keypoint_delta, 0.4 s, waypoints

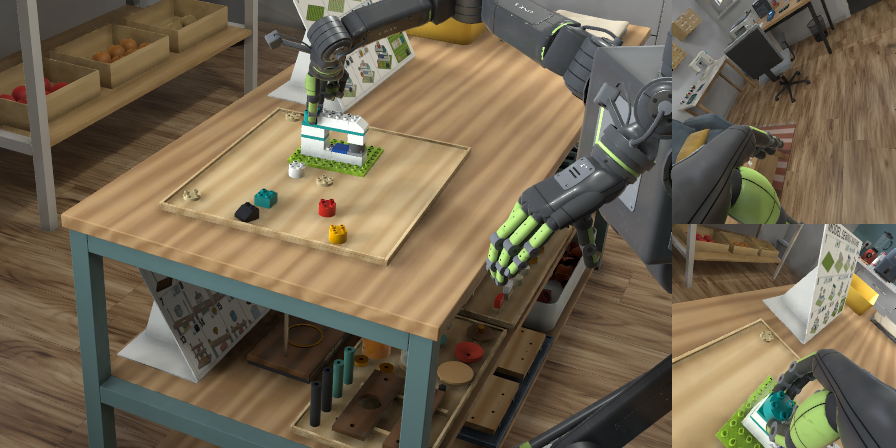R -8 812 1900, -10 100 2, 8 -1 100, 24, tips 15 26 124, 24 66 125, 6 65 126, -10 42 56, -22 41 51. L 268 619 1040, 0 100 0, 98 0 19, 96, tips 15 12 123, 21 -106 124, 4 -106 125, -13 -107 122, -28 -104 102. Base. Camera 912, 2 49 87, 100 -4 0

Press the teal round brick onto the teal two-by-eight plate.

R500498500499500495499500505t500496500i500503500m500503500r500500500l500500500 L500500500 B500500500
